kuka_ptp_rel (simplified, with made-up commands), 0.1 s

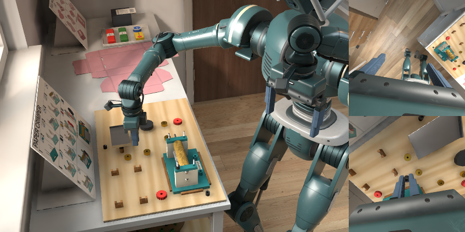R joints 51 61 -58 96 -108 88 75, 453 -356 108, 0 0 -100, -71 -71 0, 12. L joints 138 44 -107 96 -55 104 -129, 405 218 478, 0 0 -100, 0 -100 0, 110. Torso joints 414. Base. Camera 1103 657 1065, -51 -63 -58, -75 66 -4

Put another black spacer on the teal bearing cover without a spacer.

R: PTP_REL {A1 -0.34, A2 1.44, A3 0.43, A4 5.35, A5 0.69, A6 1.10, A7 3.90}
R: GRIP(6.7)
